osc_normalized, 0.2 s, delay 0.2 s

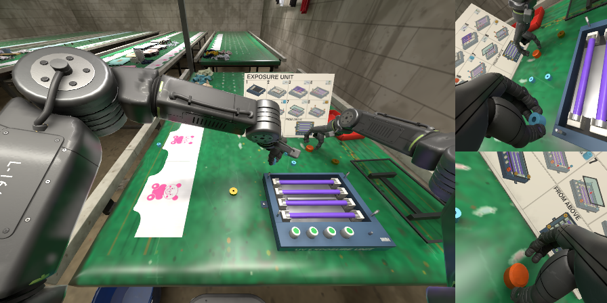R 670 -381 34, 0 0 -100, 94 34 0, 43, tips 13 12 104, 20 68 105, 5 67 106, -8 34 56, -18 33 50. L 473 -145 132, 0 0 -100, -77 64 0, 10, tips 13 -27 104, 20 -48 105, 5 -49 105, -9 -36 47, -18 -35 42. Base. Head 0 42. Camera 138 -2 471, 74 0 -67, 0 -100 0

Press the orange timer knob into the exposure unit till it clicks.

[0.000, 0.000, 0.000, 0.000, 0.000, 0.000, -0.08, 0.000, 0.000, 0.000, 0.000, 0.000, 0.000, 0.000, 0.000, 0.000, 0.000, 0.000, 0.000, 0.000, 0.000, 0.000, 0.000, 0.000, 0.000, 0.000, 0.000, 0.000, 1.00, 0.000, 0.000, 0.000, 0.000, 0.000, 0.000, 0.000, 0.000, 0.000, 0.000, 0.000, 0.000, 0.000, 0.000, 0.000, 0.000, 0.000, 0.000, 0.000, 0.000]
